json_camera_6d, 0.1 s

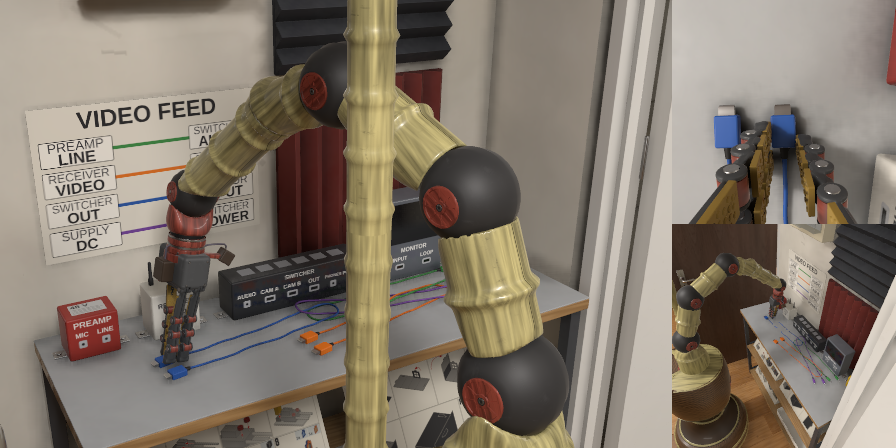R -284 215 1379, -17 96 21, -64 -27 73, 20. Camera 1498, 0 -93 -36
{"arm": {"position": [-0.284, 0.215, 1.379], "rotation": [-0.754, 0.009, -0.657, -0.635, -0.265, 0.725], "gripper": 0.020}}

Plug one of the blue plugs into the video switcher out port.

{"arm": {"position": [-0.283, 0.210, 1.377], "rotation": [-0.754, 0.009, -0.657, -0.635, -0.265, 0.725], "gripper": 0.000}}
